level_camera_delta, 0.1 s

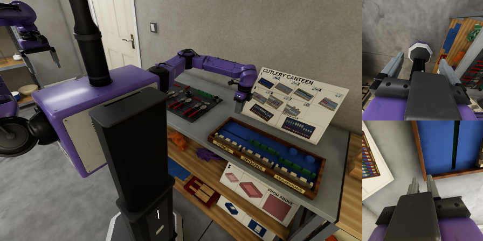R 333 527 806, 1 100 0, -67 1 -74, 24. L -619 304 788, 0 100 0, 67 0 74, 94. Base. Camera 1486, 2 60 80, 100 -3 0

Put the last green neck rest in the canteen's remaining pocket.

R471500563500500501500 L500500500500500500500 B500500500
